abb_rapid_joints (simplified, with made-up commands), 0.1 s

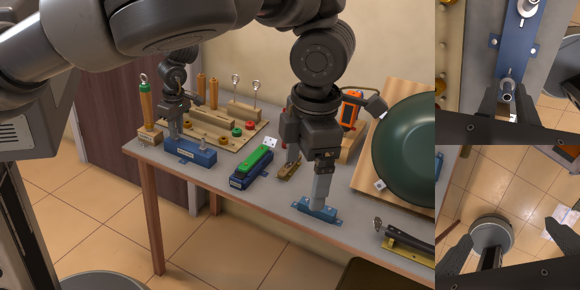R joints 126 35 -127 97 -72 26 147, 543 -325 369, 0 0 -100, 0 -100 0, 110. L joints 80 47 -119 122 -61 -25 -61, 362 309 67, 0 0 -100, -67 -74 0, 24. Torso joints 767. Base. Camera 337 -793 771, 12 81 -57, 99 -14 0
T_ROB_R: MoveAbsJ [125.8,35.3,-127.0,97.3,-71.9,26.5,146.8], v10, fine, tool0;
T_ROB_R: g_MoveTo 110.0;
T_ROB_L: MoveAbsJ [80.1,46.6,-119.5,122.2,-61.3,-24.8,-60.8], v10, fine, tool0;
T_ROB_L: g_MoveTo 24.2;
Set_torso [767.4];
Set_base [0.0,0.0,0.0];

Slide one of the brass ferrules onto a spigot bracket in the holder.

T_ROB_L: MoveAbsJ [81.8,46.9,-119.1,124.0,-62.8,-23.9,-59.2], v80, fine, tool0;
Set_base [-0.3,0.0,0.0];
